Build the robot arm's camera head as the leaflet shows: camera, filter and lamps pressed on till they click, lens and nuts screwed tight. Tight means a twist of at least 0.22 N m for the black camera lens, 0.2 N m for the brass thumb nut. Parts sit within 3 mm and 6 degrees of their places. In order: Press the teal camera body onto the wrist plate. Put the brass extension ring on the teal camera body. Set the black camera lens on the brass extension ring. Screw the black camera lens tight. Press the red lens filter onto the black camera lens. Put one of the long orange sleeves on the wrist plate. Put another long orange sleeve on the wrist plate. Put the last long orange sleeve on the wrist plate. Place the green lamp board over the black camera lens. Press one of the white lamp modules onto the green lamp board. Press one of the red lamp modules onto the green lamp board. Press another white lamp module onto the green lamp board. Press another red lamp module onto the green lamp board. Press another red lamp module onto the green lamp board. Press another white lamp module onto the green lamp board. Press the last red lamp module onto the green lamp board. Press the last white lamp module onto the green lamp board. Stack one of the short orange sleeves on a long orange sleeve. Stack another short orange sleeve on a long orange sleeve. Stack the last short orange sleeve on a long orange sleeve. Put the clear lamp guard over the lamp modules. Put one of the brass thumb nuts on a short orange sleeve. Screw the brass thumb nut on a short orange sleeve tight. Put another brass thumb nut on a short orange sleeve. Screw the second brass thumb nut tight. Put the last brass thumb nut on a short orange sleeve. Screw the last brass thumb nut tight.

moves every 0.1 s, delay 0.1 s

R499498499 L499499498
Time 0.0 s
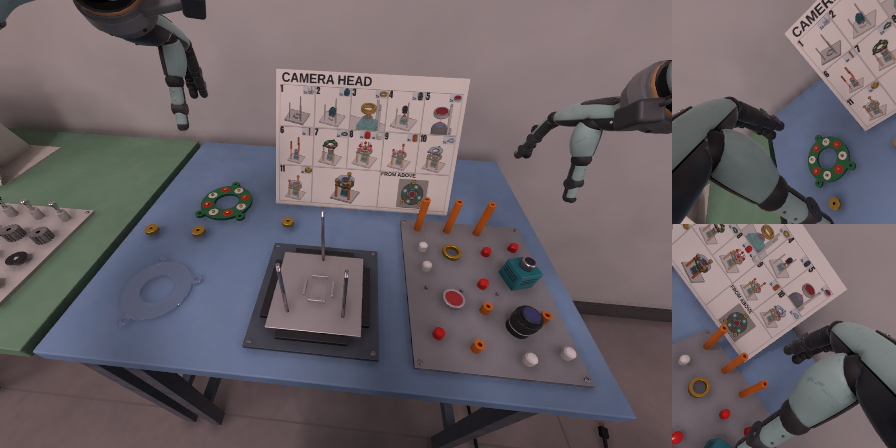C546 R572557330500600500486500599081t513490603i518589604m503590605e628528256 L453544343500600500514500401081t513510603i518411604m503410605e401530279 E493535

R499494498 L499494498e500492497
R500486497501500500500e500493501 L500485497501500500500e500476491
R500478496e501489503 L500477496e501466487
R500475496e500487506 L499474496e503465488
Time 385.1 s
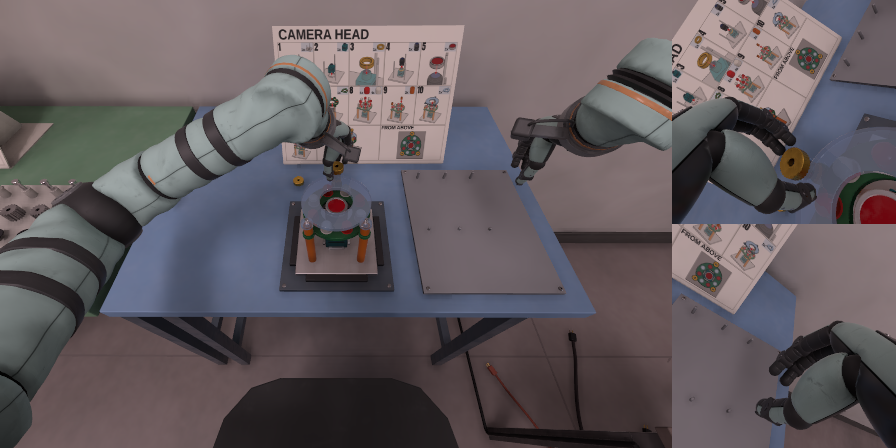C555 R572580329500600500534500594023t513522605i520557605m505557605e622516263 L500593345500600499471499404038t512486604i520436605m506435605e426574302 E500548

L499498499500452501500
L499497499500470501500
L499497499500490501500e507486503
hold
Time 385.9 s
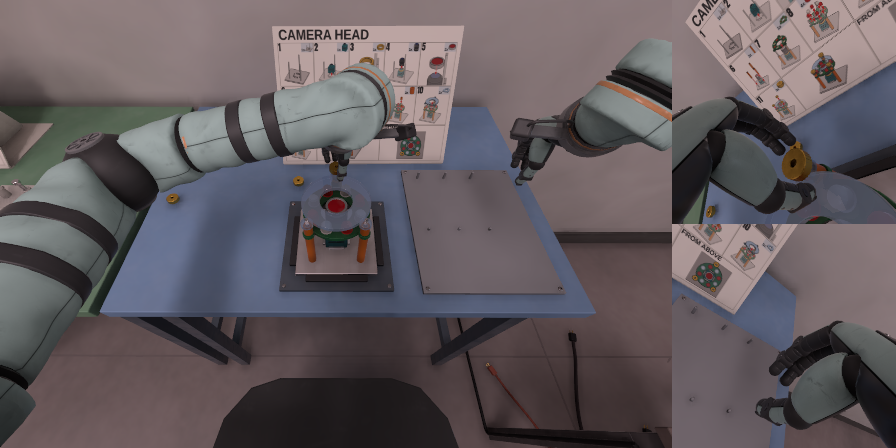C555 R572580329500600500534500594023t513522605i520557605m505557605e622516263 L500593345500600500535500406038t512486604i520436605m506435605e436562307 E500548

L499499499
Lt500497500i500503500m500502500
Lt500495500i500505500m500505500
Li500505500
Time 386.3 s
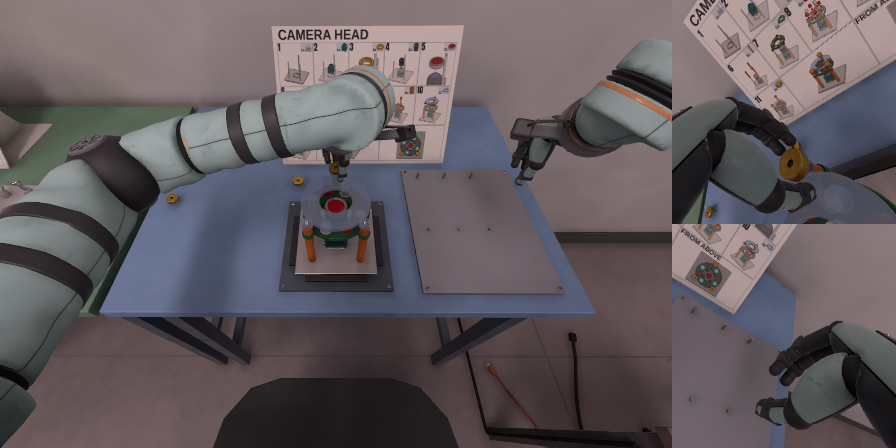C555 R572580329500600500534500594023t513522605i520557605m505557605e622516263 L500593345500600499535500406035t512485604i520437605m505436605e436562307 E500548

Lt500496500i500505500m500505500
Lt500496500i500505500m500505500
Li500505500m500505500
Lt500497500i500505500m500505500
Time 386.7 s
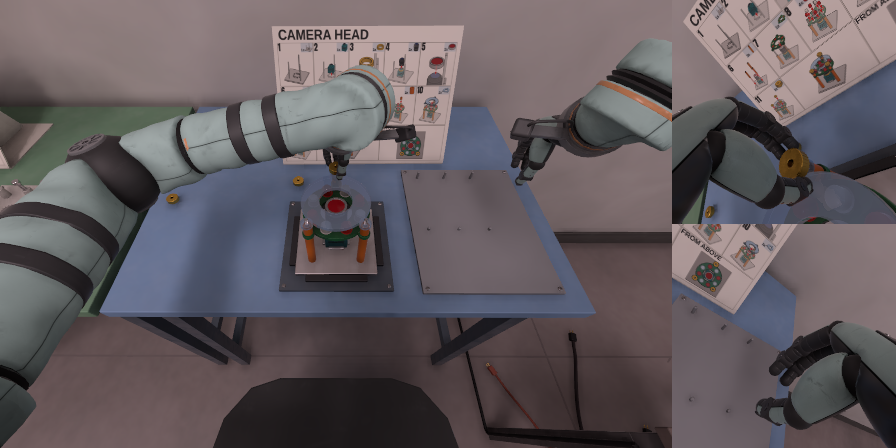C555 R572580329500600500534500594023t513522605i520557605m505557605e622516263 L500594345500600499535500406024t512480604i520443605m505442605e436562307 E500548

Lt500496500i500501500m500505500
Lt500501500i499502500m500501500
Lt501489497i498507498m500505498
Lt502480493i498512496m499509496
Lt502478493i498512496m499510496
Lt503478493i498513496m499510496
Lt503479493
Lm500510496
Lt504476491i498514495m500512495
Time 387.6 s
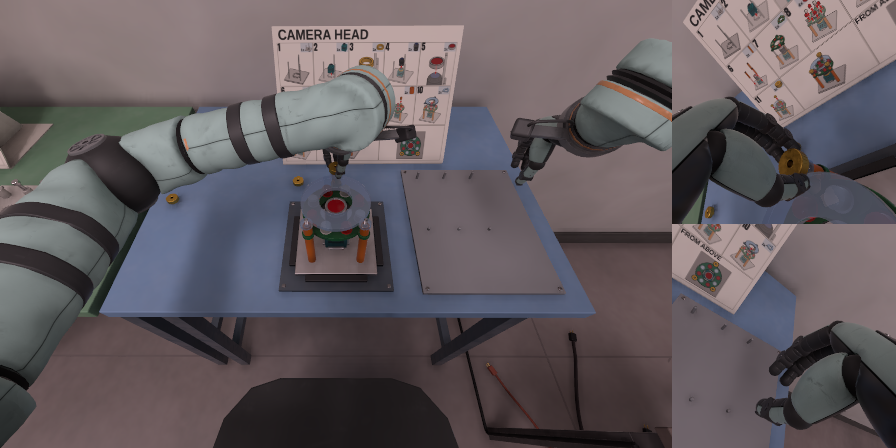C555 R572580329500600500534500594023t513522605i520557605m505557605e622516263 L500594345500600500535500406018t512477604i520446605m505446605e436562307 E500548

Lt504473489i498515494m500513494
Lt504470487i497517493m500514493
Lt503477491i498513495m500511495
Lt503479493i498512496m499510496
hold
L499498498500504500500
L499498498500513500500
L498498499500514500500
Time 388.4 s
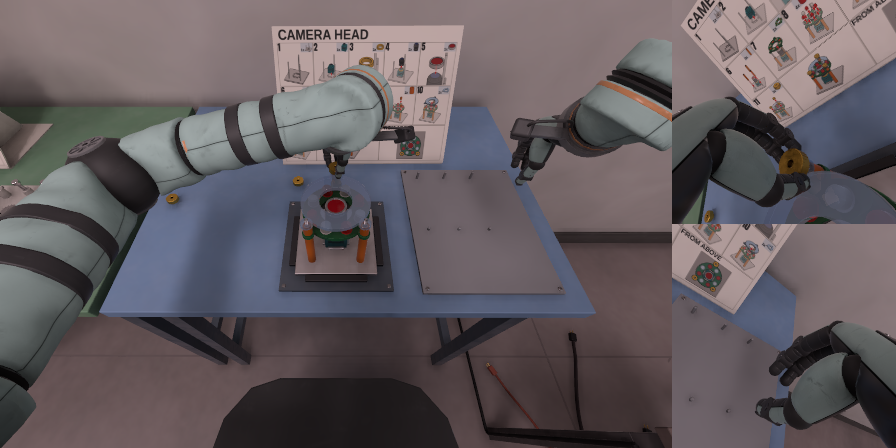C555 R572580329500600500534500594023t513522605i520557605m505557605e621516263 L500594345500600499530499405017t512476604i521447605m504446605e436563307 E500548

hold
Lt501477492i497513496
Lt501476491m500510496
Li497514495
Lt500479492i498512495m501508496
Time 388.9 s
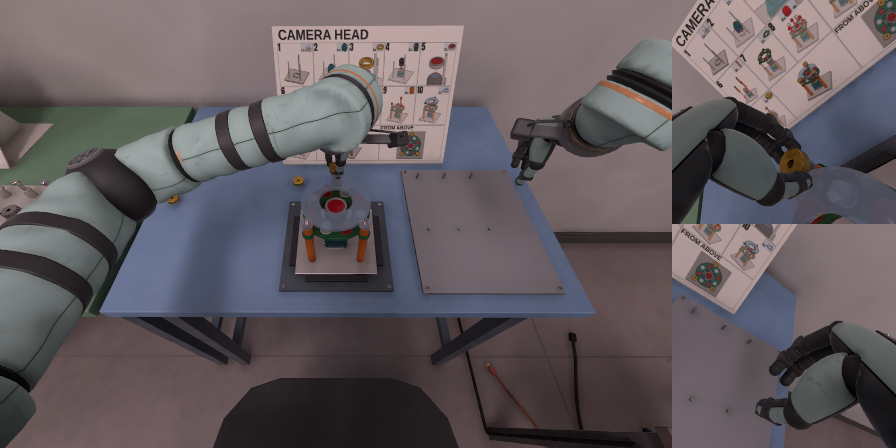C555 R572580329500600500534500594023t513522605i520557605m505557605e622516263 L500593345499600499521500402017t514477604i520447606m504447605e434566306 E500548

L499498499500501499500
hold
Lt500477491m500509496
Lt500474490i497514496m499510496
Lt500471488i497515495m499512495
Lt501470487i497516494m499513494
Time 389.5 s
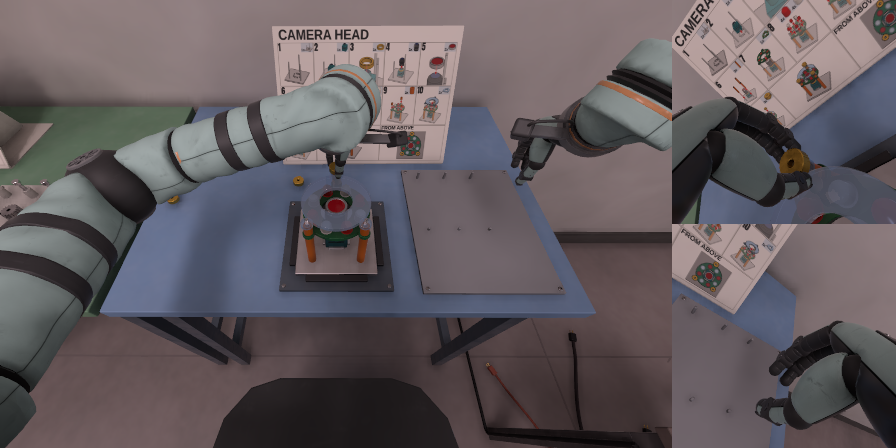C555 R572580329500600500534500594023t513522605i520557605m505557605e622516263 L500593345500600499520499402017t514477604i521447605m505447605e434567306 E500548

L499498499500501500500m500513494
L499498499500509500500
L499498499500515500500
L499498499501511500500
hold
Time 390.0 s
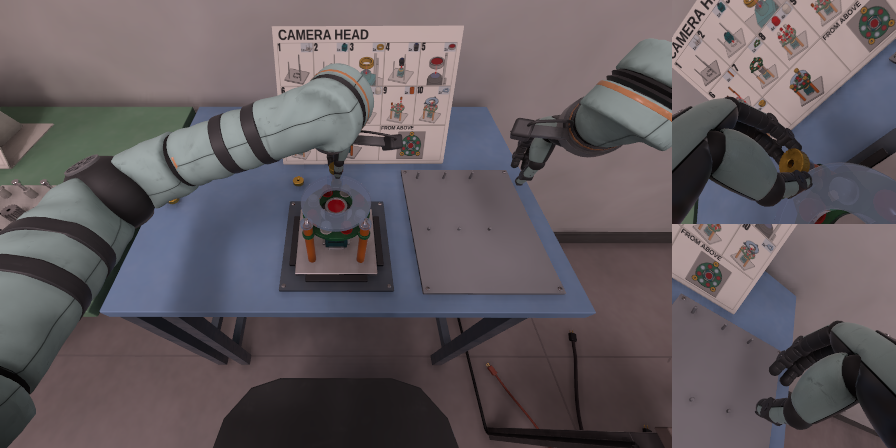C555 R572580329500600500534500594023t513522605i520557605m505557605e622516263 L500593345500600499508499400016t515477604i521447605m504448605e432569305 E500548

L500498499500501500500t498470487
hold
L500498499500502500500
L499498499500507500500
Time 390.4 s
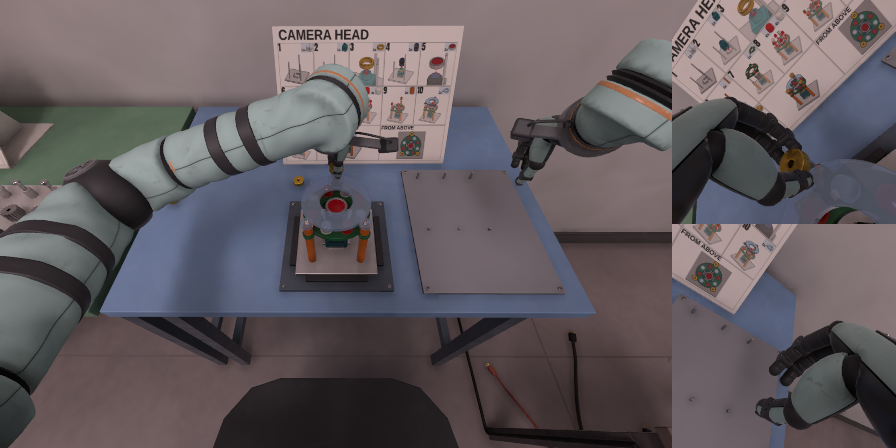C555 R572580329500600500534500594023t513522605i520557605m505557605e622516263 L500594345500600500505500400016t515477604i521447605m504448604e431569305 E500548

L499498499500511500500
L500498499500508500500
Lt497470487m500511495
hold
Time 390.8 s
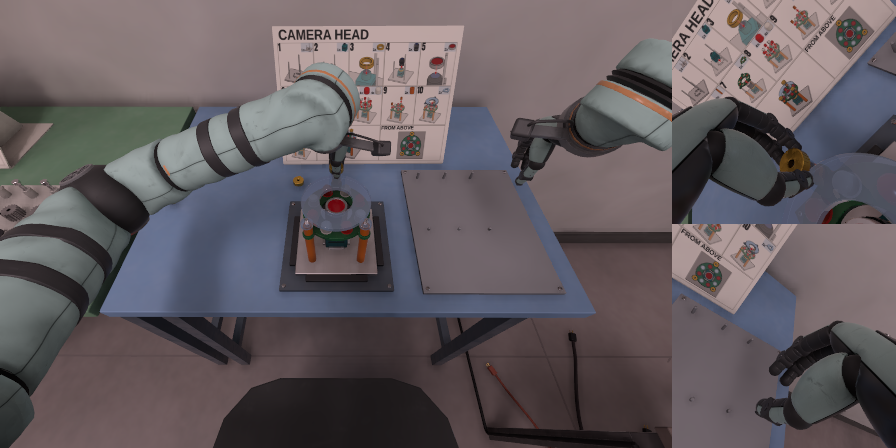C555 R572580329500600500534500594023t513522605i520557605m505557605e622516263 L500593345499600500494499400016t515477604i521447605m504448604e430571304 E500548

hold
L499498499500509500500
L499498499500516499500
L499498499500512499500t496470487m501512494
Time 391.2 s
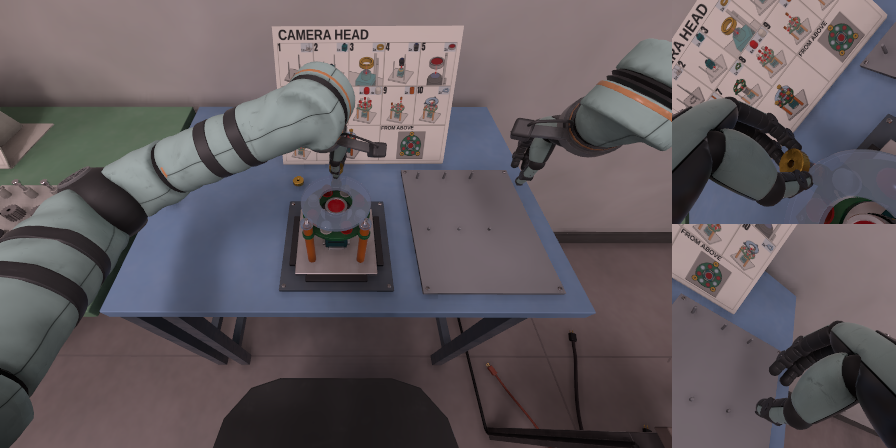C555 R572580329500600500534500594023t513522605i520557605m505557605e622516263 L500593345499600499486499401016t515477604i521447605m504448605e428571304 E500548

hold
hold
L500498499500501500500
hold
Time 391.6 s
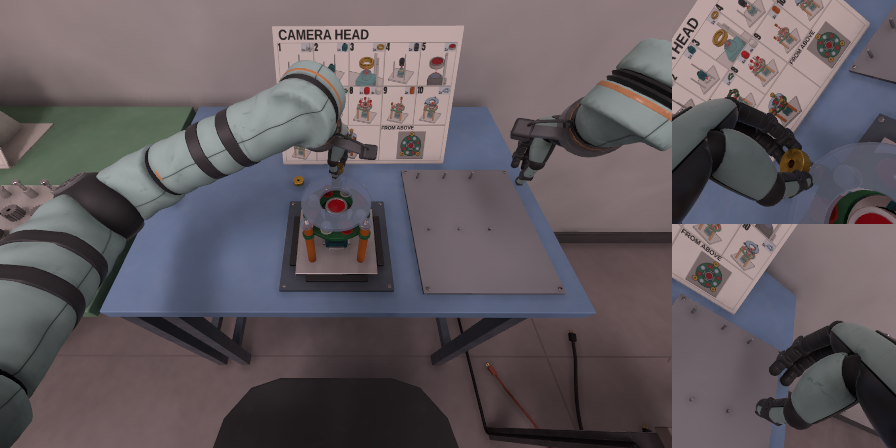C555 R572580329500600500534500594023t513522605i520557605m505557605e622516263 L500593345500600499479499402016t515477604i521447605m505448605e427573303 E500548

hold
Lt498477492i497512496m500509496
Lt498492498i499504499m500503499
Lt500501500i500499500m500499500
Lt500501500i500499500m500499500
Lt499501500i500498500m500498500
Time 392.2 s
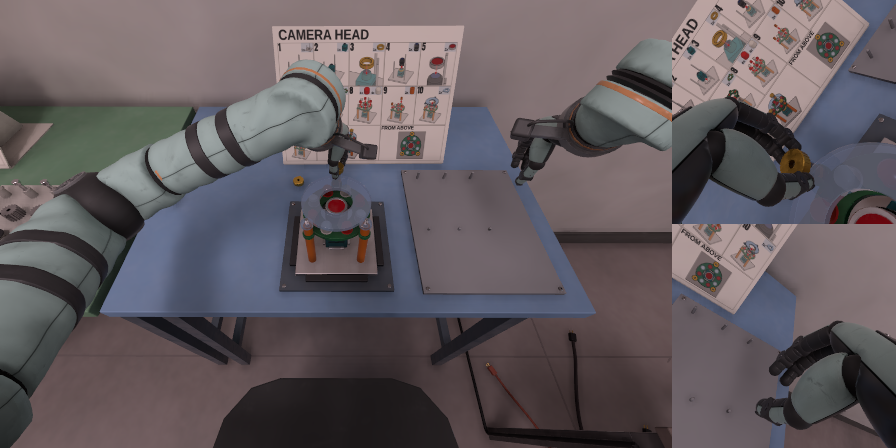C555 R572580329500600500534500594023t513522605i520557605m505557605e622516263 L501593345500600499479499402020t515479605i521446606m505447605e427573303 E500548

Lt499501500i500498500m500498500
Lt499504500i500494500m500494500
Lt498509500i500491500m500489500
Lt498507500i499492500
Lt499503500m500495500
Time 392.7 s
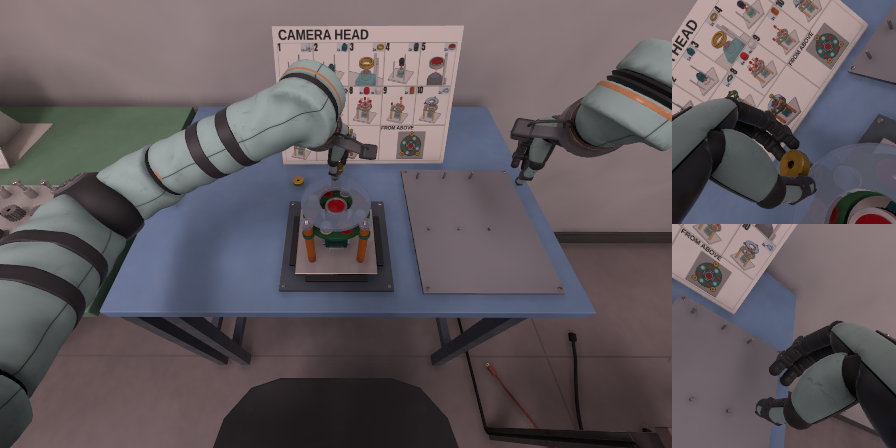C555 R572580329500600500534500594023t513522605i520557605m505557605e622516263 L501593345500600499478499402030t514483605i521440606m505440605e427573303 E500548

Lt499500500
hold
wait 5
L498499498501500500500
hold
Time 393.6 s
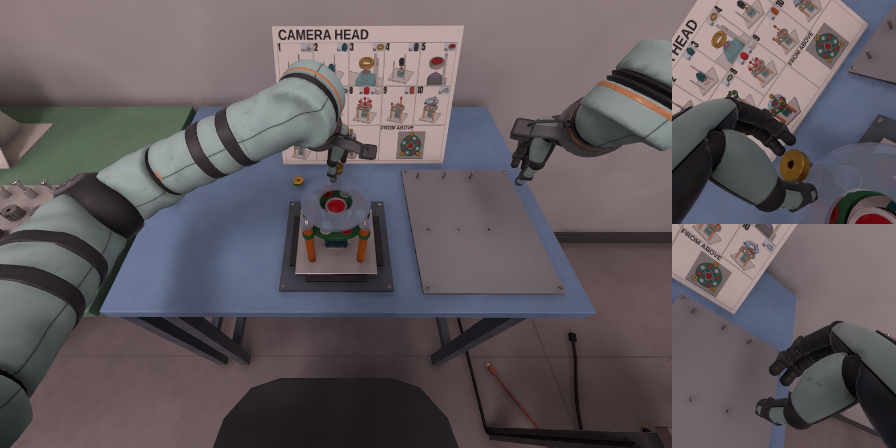C555 R572580329500600500534500594023t513522605i520557605m505557605e622516263 L501593345500600500478500402038t513486605i520435606m505435605e427573303 E500548

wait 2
Lt500494500i500506500m500505500
hold
Lt500494500i500506500m500505500
Lt500495500i500506500m500505500
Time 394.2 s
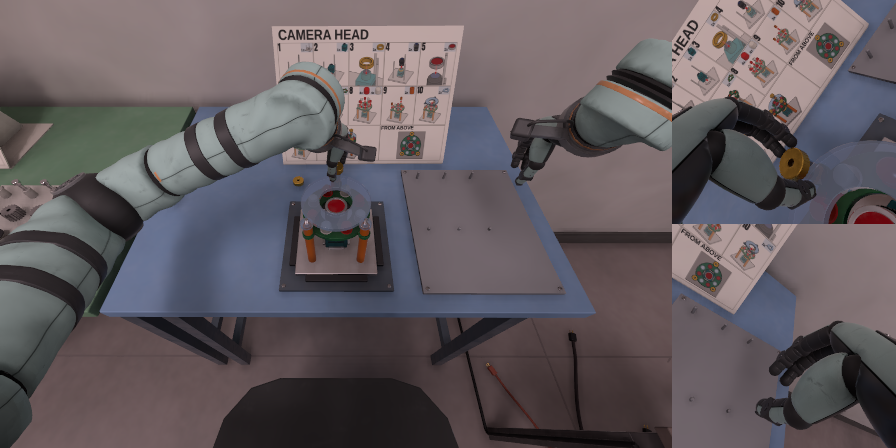C555 R572580329500600500534500594023t513522605i520557605m505557605e622516263 L500594345500600500478500402031t513483605i520439606m505438605e426573303 E500548

Lt500495500i500506500m500505500
Lt500495500i500506500m500505500
Lt500500499i500502500m500505500
Lm500505500
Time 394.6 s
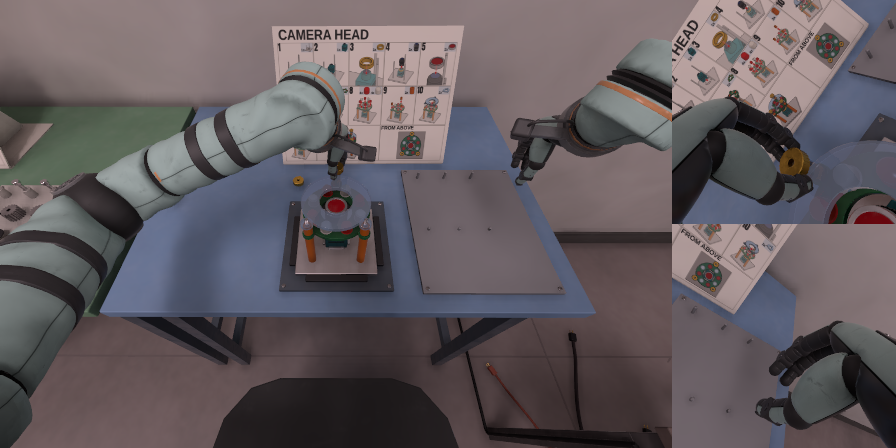C555 R572580329500600500534500594023t513522605i520557605m505557605e622516263 L500594345500600500478500402021t513478605i521445606m505444605e426573303 E500548

Lt500491498i499506498m500502499
Lt502479494i498511496m500506496
Lt502474491i498514495m500509495
Lt502476492i498513496
Lt502476492
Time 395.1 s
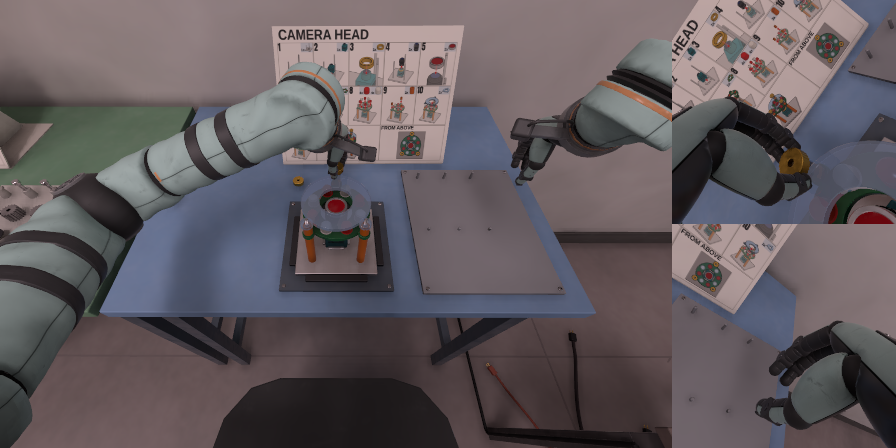C555 R572580329500600500534500594023t513522605i520557605m505557605e622516263 L500594345500600500478500402018t513477604i521446605m505446604e427573303 E500548

Lt502473490i497515495m500511496
Lt503471488i496517494m500512495
Lt503469486i496518493m499513494
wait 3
L499498499500509500500
L499498499500516500500
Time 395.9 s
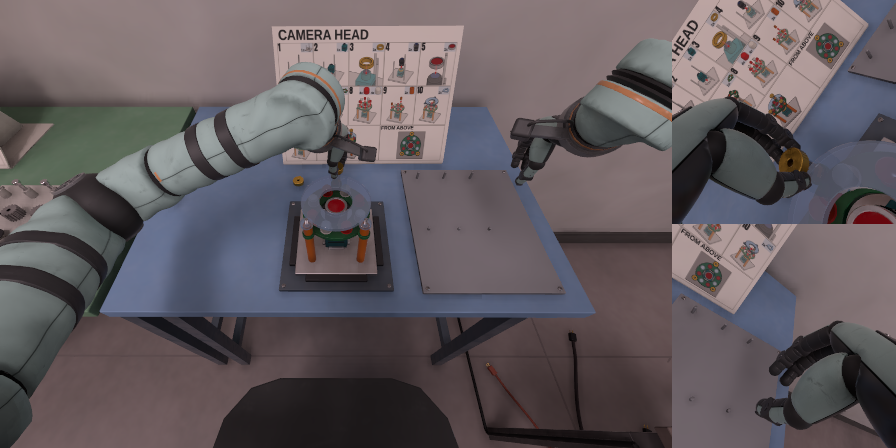C555 R572580329500600500534500594023t513522605i520557605m505557605e622516263 L500594345500600500476500403017t513476604i520446606m504447604e426573303 E500548

L499498499500511500500
L499498499500504500500
hold
Lt499469486m501511495
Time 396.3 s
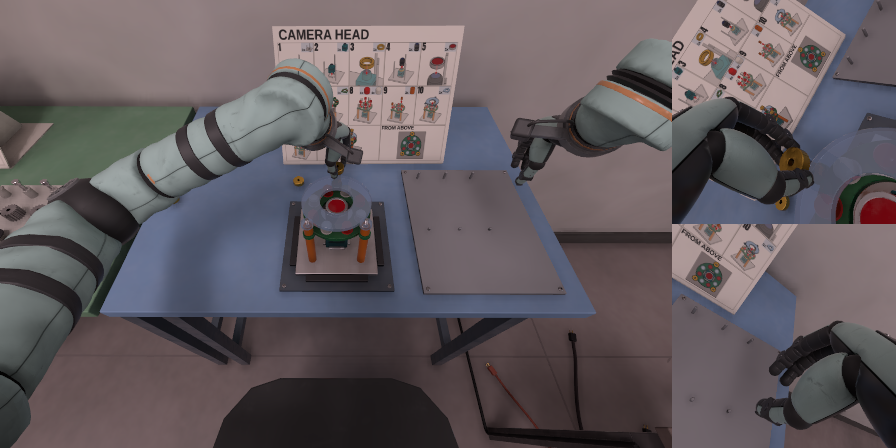C555 R572580329500600500534500594023t513522605i520557605m505557605e622516263 L500594345500600500463500407017t516476604i520446606m504448604e425574302 E500548

hold
hold
L500498499500509500500
L500498499500517500500e496509496
L499498498500512499500t497469486
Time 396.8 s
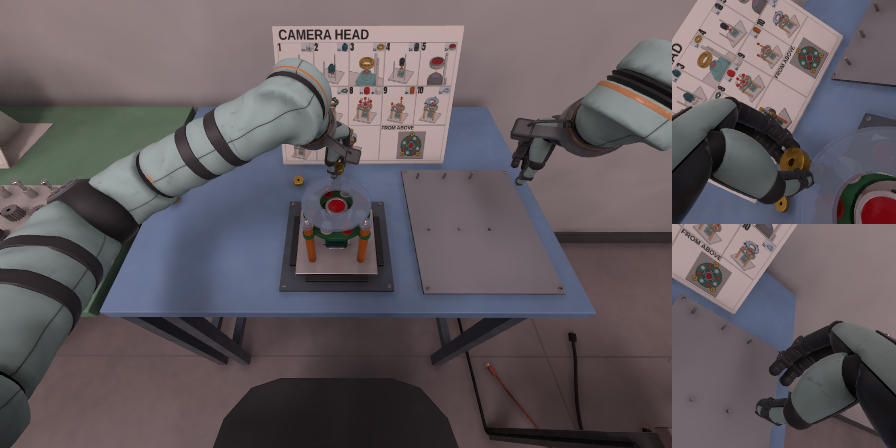C555 R572580329500600500534500594023t513522605i520557605m505557605e622516263 L500594345499600500459500409017t516476605i520446606m505447604e424575302 E500548

L500498498
hold
hold
L501498498500507500500
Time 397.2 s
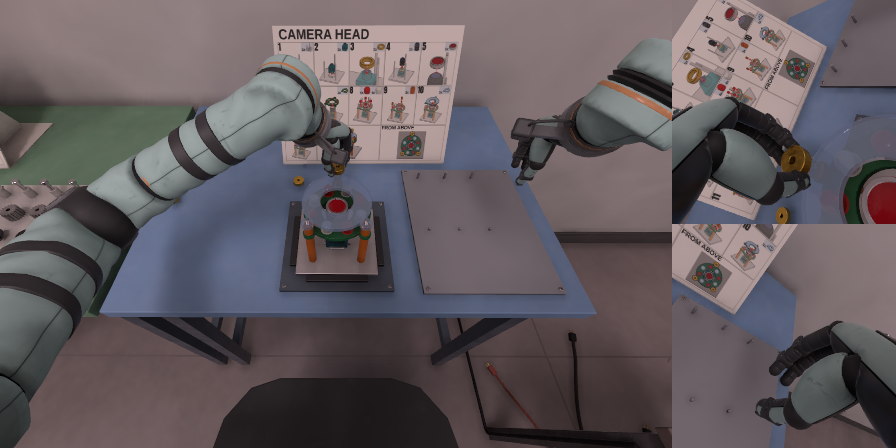C555 R572580329500600500534500594023t513522605i520557605m505557605e622516262 L500593345500600500450500413016t513475604i520445606m505448604e423576301 E500548

L501498498500512500500
L500498497501509500500
hold
Li497521492
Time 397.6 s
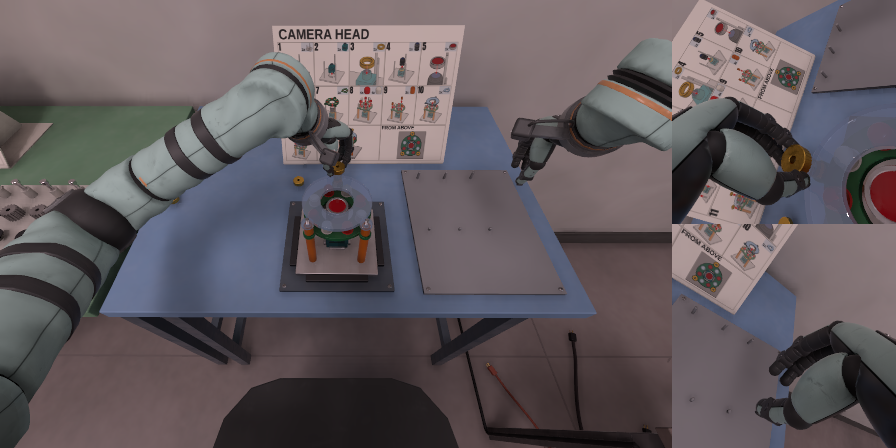C555 R572580329500600500534500594023t513522605i520557605m505557605e622516262 L500594345500600501441501420016t513475604i520444606m505448604e423577300 E500548

hold
Lt500477491i499516495m500507497
Lt500492498i500506499m500503499
Lt500501500i501500500m500499500
Lt500501500i500499500m500499500
Lt499502500i500499500m500499500
Lt499502500i500498500m500498500
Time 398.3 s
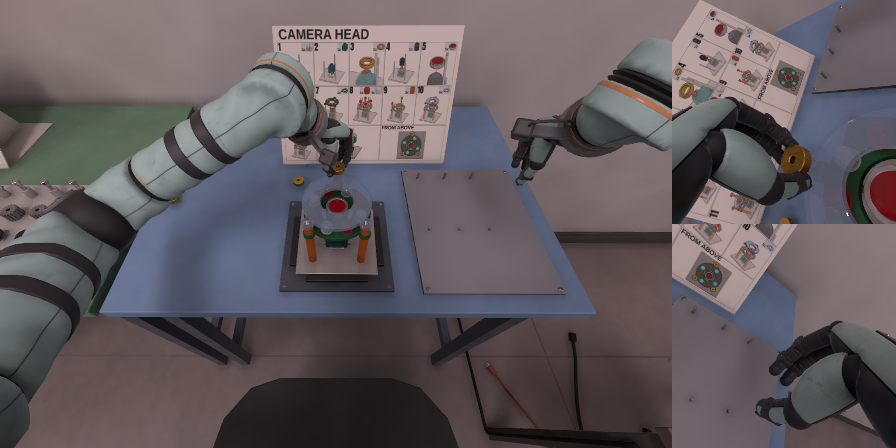C555 R572580329500600500534500594023t513522605i520557605m505557605e622516262 L500593345500600501440501420020t513477604i520442606m504446605e422577300 E500548

Lt500506499i500495499m500495499
Lt500509500i500492499m501489500
Lt500507500i500495499m501489500
Lm501494501
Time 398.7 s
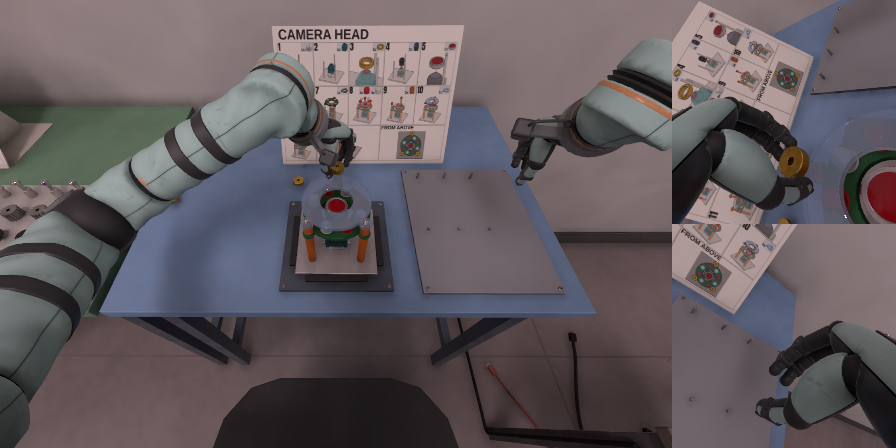C555 R572580329500600500534500594023t513522605i520557605m505557605e622516263 L500593345500600501440501420030t513482604i520437606m505441604e422577300 E500548

Lm500499500
hold
Lm500501500
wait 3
L500498499499500500500
L501498498
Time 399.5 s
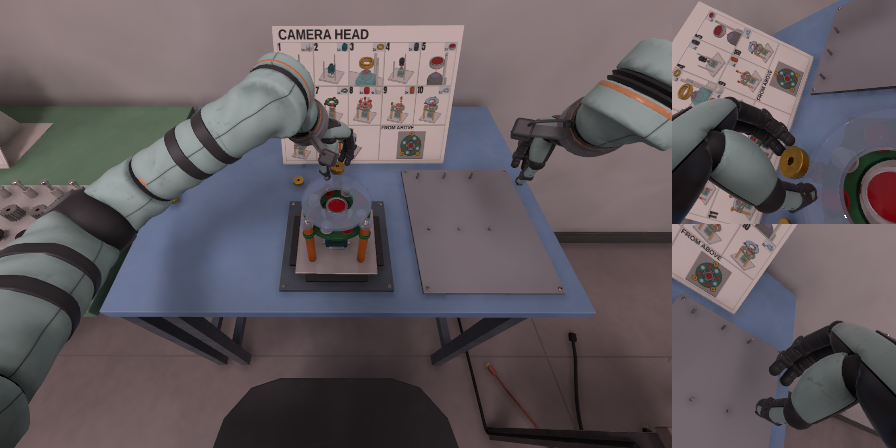C555 R572580329500600500534500594023t513522605i520557605m505557605e622516263 L500593345500600501440500420038t512486604i520435605m505435605e422577300 E500548

hold
hold
L499499499t500497500i500502500m500503500
Lt500495500i500505500m500505500
Lm500505500
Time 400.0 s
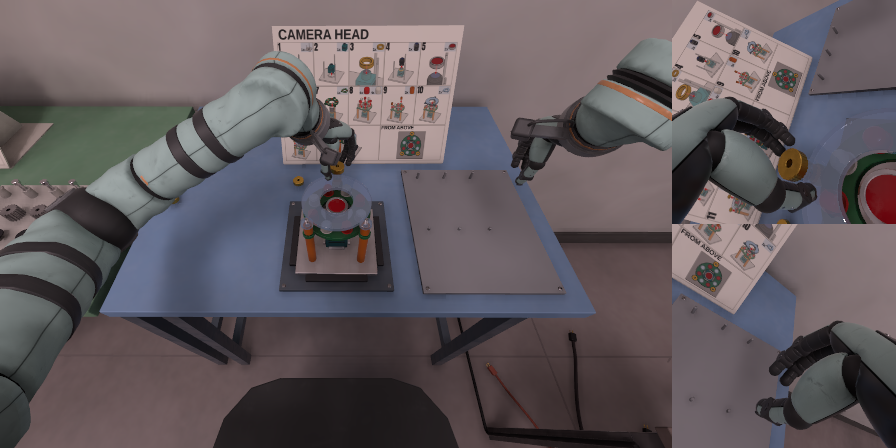C555 R572580329500600500534500594023t513522605i520557605m505557605e622516263 L501593345500600500440500420036t513485604i520436605m505437605e423577301 E500548

Lt500496500i500505500m500505500
Lt500496500i500505500m500505500
Lt500496500i500505500m500505500
Lt500496500i500505500m500505500
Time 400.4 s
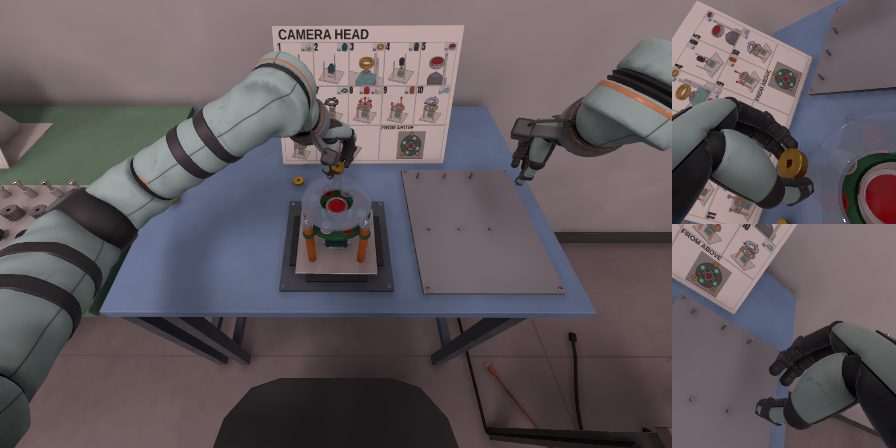C555 R572580329500600500534500594023t513522605i520557605m505557605e622516263 L501593345500600500440500420025t513480604i520442605m505443605e423577301 E500548

Lt500496500i500505500m500499500
Lt500496500i501500500m500499500
Lt500494499i500503499m500504499
Lt502483495i499509497m500511496
Lt502479492i498512496m499514495
Lt502479492i498512496
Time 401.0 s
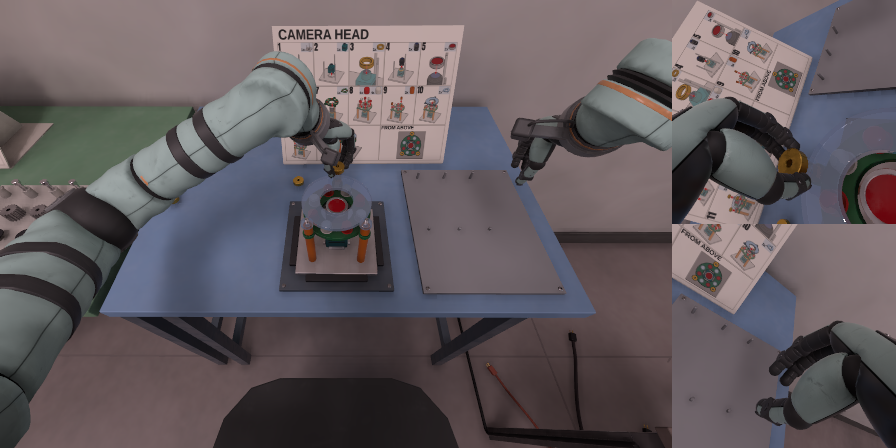C555 R572580329500600500534500594023t513522605i520557605m505557605e622516263 L501593345500600500440500420018t513476604i520445605m505444605e423577301 E500548

Lt502478492i498513496m499513495
Lt503477491
Lm500513494
Lt503476491
Lt503475490i497513495m500514494
hold
L499498499500501500500t503474489i497514495
L499498499500509500500t503473489m500515494
L499498499500515500500t504470487i498516494m500516493
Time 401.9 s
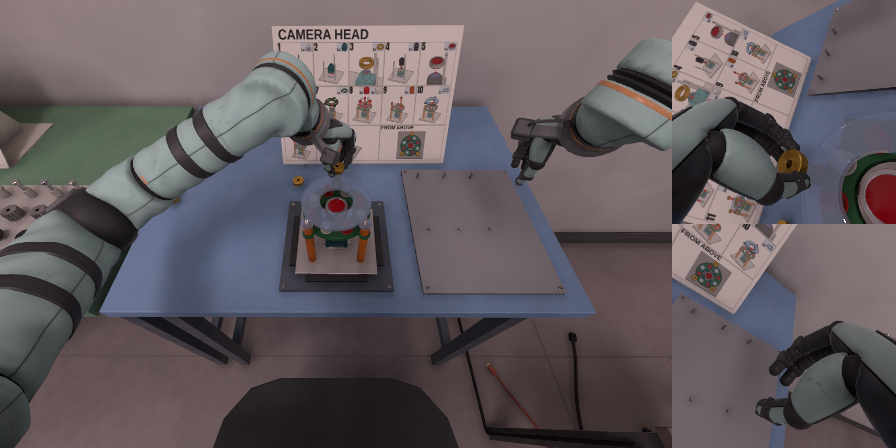C555 R572580329500600500534500594023t513522605i520557605m505557605e622516263 L501593345500600500438500422017t513476604i520446605m504446605e423577301 E500548

L499498499500511500500
L499498498t502470486
hold
hold
L499498498500509500500
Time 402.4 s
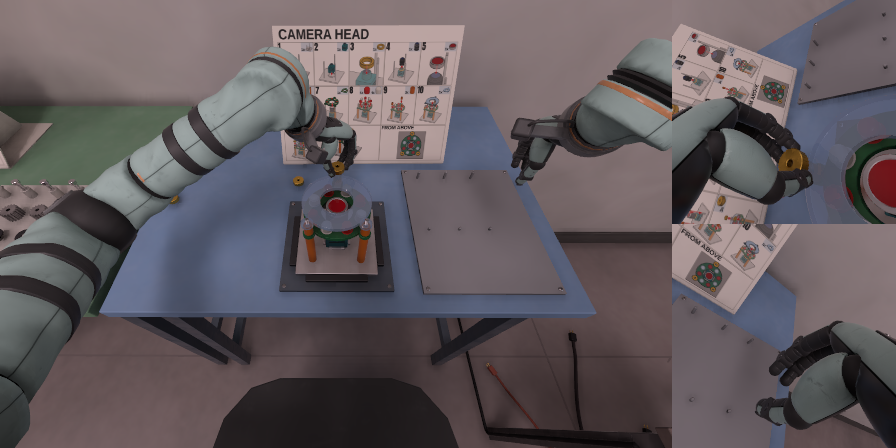C555 R572580329500600500534500594023t513522605i520557605m505557605e622516262 L501593345500600499428499430016t515476604i520446605m504447605e422577300 E500548

L500498498500516500500
L500498498500512499500t499471487
hold
hold
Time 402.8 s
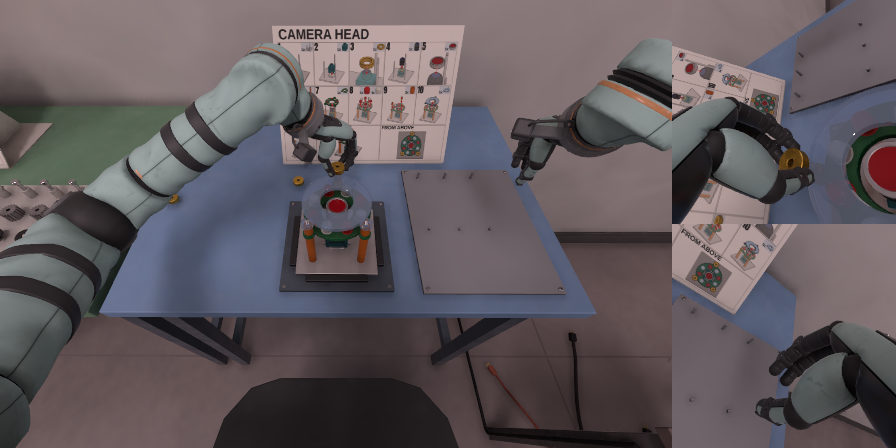C555 R572580329500600500534500594023t513522605i520557605m505557605e622516262 L501593345500600500419500442016t517475604i520446605m504447605e422578300 E500548

L500498497500506500500t496471487
L500498497500510500500
L500498497500507500500
L499498498500503500500t495471487
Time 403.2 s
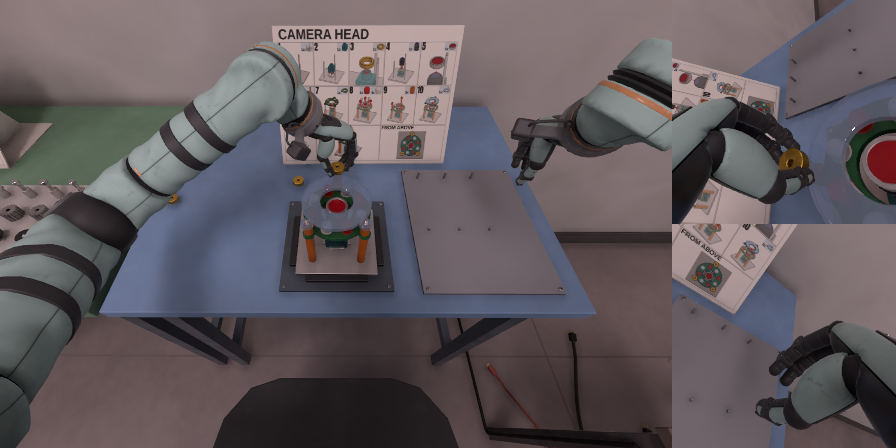C555 R572580329500600500534500594023t513522605i520557605m505557605e622516262 L501593345500600500414500448016t517475604i520446605m503447605e422578300 E500548

hold
hold
Lt498478491i498511496m501512494
Lt498492498i499504499m501504499
L499498499t500501500i500499500m500499500
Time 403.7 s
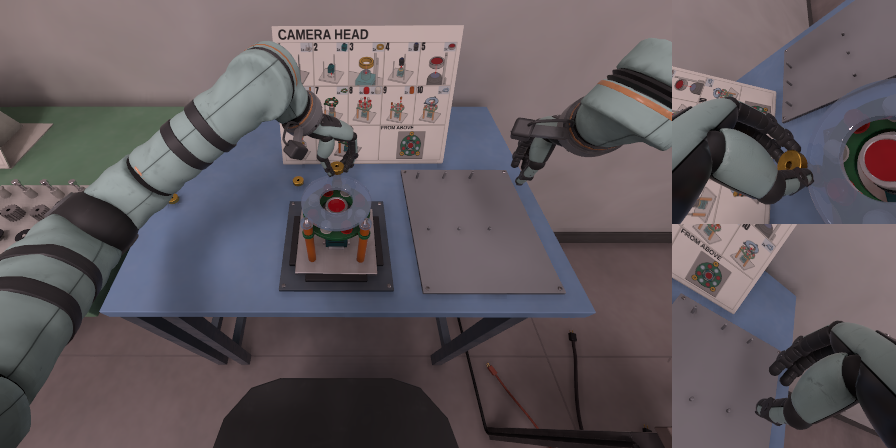C555 R572580329500600500534500594023t513522605i520557605m505557605e622516263 L501593345500600500413500450017t517476604i520447605m504446606e422578300 E500548

Lt500501500i500499500
Lt499501500i500499500m499498500
Lt499502500i500498500m500498500
Lt499506500i500495500m500495500
Lt497510500i500490500m501491500
Lt497508500m501493500
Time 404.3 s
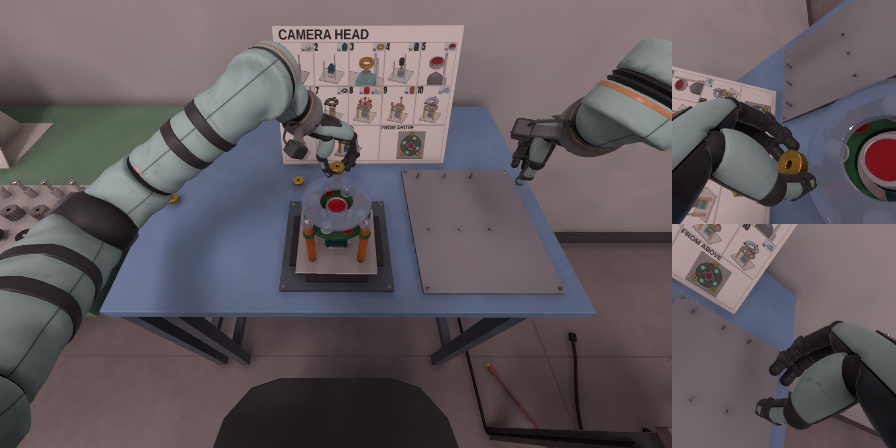C555 R572580329500600500534500594023t513522605i520557605m505557605e622516263 L501593345500600499413500451026t516481604i521442605m503441606e422578300 E500548

Lt497504500
Lm501499500
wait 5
L498499499
hold
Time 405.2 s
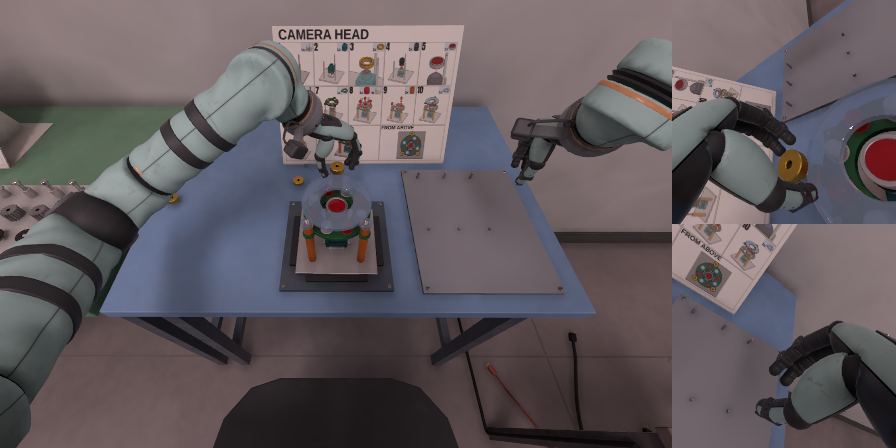C555 R572580329500600500534500594023t513522605i520557605m505557605e622516263 L501593345500600499413500451039t513486605i521435605m505435606e422578300 E500548

hold
Lt500497500i499503500m500504500
Lt500494500i499505500m500506500
Li500505500
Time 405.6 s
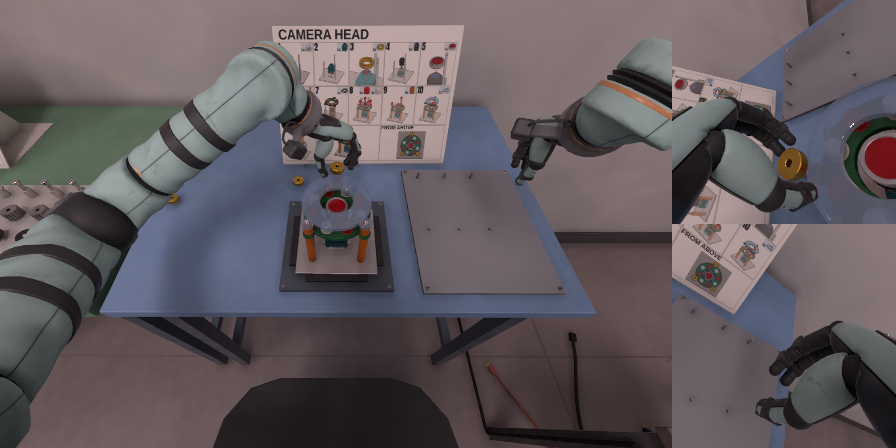C555 R572580329500600500534500594023t513522605i520557605m505557605e622516263 L501593345500600499413500451036t513485605i520436605m505437606e422578300 E500548

L499498499501500500500t500495500i500505500m500506499
Lt500496500i500505500m500506500
Lt499496500i500505500m500506500
L499499499t499496500i500505500m501500500
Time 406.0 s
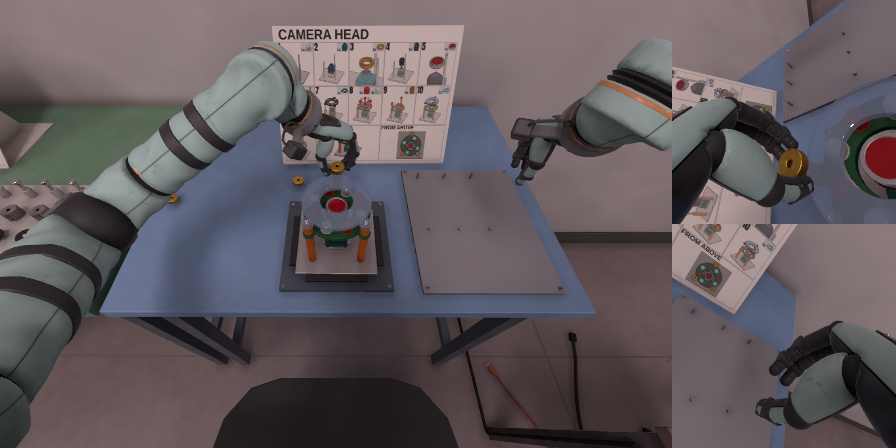C555 R572580329500600500534500594023t513522605i520557605m505557605e622516263 L501593345500600500413500451024t513479605i520443605m505444606e422578300 E500548

L499499499t500495500i500505500m500499499
Lt501494498i500503499m500505498
Lt502483494i499508497m499512496
Lt502478492i498511496m499514495
hold
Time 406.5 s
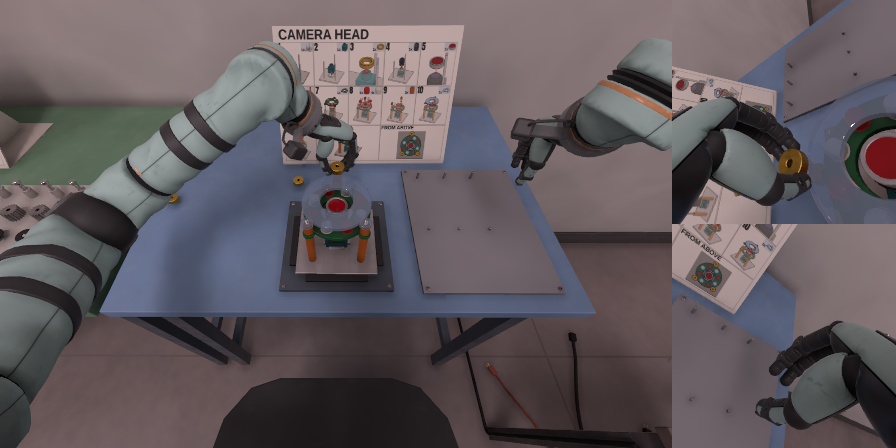C555 R572580329500600500534500594023t513522605i520557605m505557605e622516263 L501593345500600500413500451018t513476604i520446605m505445605e422578300 E500548

Lt503477492i498511497m500513495
Lt503474490i498512496m500514494
Lt504471488i498514495m500516493
Lt504470487
hold
L499498499500501500500
L499498499500509500500
L499498499500515500500
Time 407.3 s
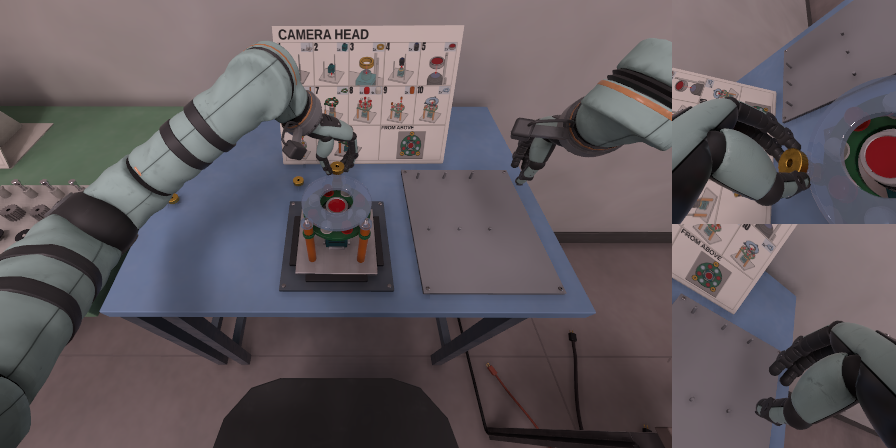C555 R572580329500600500534500594023t513522605i520557605m505557605e622516263 L501593345500600500412500453017t513476604i521446605m505446605e422578300 E500548

L499498499500511500500
hold
Lt501473489m500514494
Lt500478491i497511496m500511495
L499498498500502500500t500473489i497513495m500514494
